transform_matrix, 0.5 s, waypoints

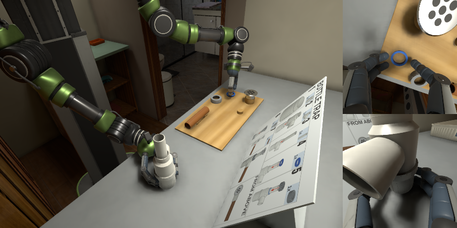R 526 108 25, 95 -9 -30, -10 -99 0, 49, tips 0 -33 145, 12 33 146, -12 34 146. L 316 619 41, 0 0 -100, 58 -81 0, 46, tips 0 32 145, 12 -32 146, -12 -31 147. Base. Camera 890 -50 544, -70 40 -59, 55 83 -10
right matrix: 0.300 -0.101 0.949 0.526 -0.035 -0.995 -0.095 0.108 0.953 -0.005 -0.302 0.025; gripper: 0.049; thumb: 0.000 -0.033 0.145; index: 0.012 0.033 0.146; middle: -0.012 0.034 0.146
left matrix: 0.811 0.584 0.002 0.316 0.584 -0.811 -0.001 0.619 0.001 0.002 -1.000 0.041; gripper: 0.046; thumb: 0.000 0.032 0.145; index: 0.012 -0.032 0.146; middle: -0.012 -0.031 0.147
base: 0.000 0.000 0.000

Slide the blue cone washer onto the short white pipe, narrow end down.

right matrix: 0.302 -0.101 0.948 0.526 -0.035 -0.995 -0.095 0.108 0.953 -0.004 -0.304 0.025; gripper: 0.035; thumb: 0.000 -0.001 0.133; index: 0.012 0.005 0.137; middle: -0.012 0.007 0.139
left matrix: 0.811 0.584 0.002 0.315 0.584 -0.811 -0.001 0.620 0.001 0.002 -1.000 0.027; gripper: 0.044; thumb: 0.000 0.031 0.146; index: 0.012 -0.030 0.146
